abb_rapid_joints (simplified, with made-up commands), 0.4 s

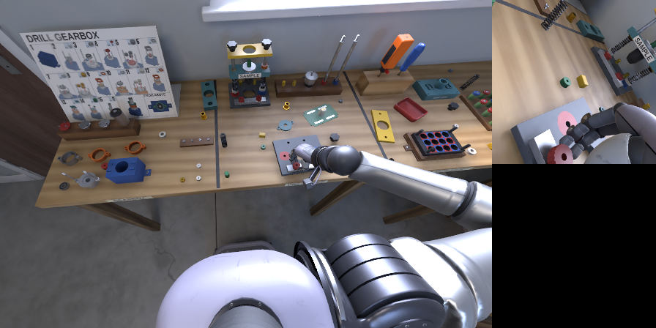R joints 141 90 12 135 47 40 -141, 384 -206 44, 0 0 -100, 92 39 0, 17, tips 12 24 104, 20 54 105, 5 53 104, -8 34 54. Torso joints 812. Base. Head -6 63. Camera 113 -9 615, 45 -4 -89, -10 -99 0
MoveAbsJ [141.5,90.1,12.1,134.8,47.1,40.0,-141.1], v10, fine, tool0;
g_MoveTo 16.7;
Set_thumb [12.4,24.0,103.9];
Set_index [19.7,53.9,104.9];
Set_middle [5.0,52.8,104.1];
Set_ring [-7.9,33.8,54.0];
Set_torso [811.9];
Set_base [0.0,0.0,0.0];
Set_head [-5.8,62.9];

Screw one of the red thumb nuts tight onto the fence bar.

MoveAbsJ [135.6,82.9,15.4,138.6,32.5,47.9,-109.6], v80, fine, tool0;
g_MoveTo 1.1;
Set_thumb [13.4,34.2,100.8];
Set_index [18.7,47.7,103.4];
Set_middle [5.0,49.4,103.2];
Set_ring [-7.9,33.8,50.6];
Set_torso [809.1];
Set_base [0.0,-0.1,0.0];
Set_head [-5.7,62.8];
